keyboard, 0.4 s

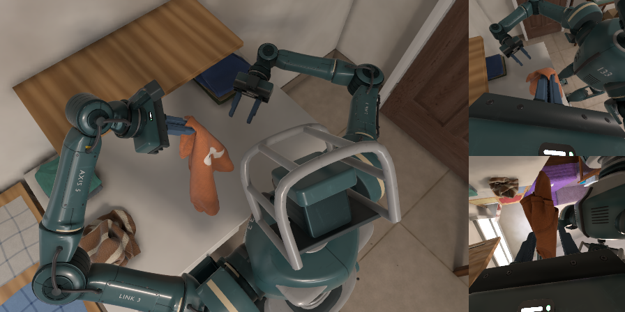R 24 846 536, -39 19 -90, 92 1 -40, 45. L -94 623 364, 68 68 28, 22 17 -96, 2. Base. Camera 1891, 1 90 43, 100 -1 0

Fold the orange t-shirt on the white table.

R> a1 w1 k1 q4 L> d3 f6 s2 e10 j1 x2
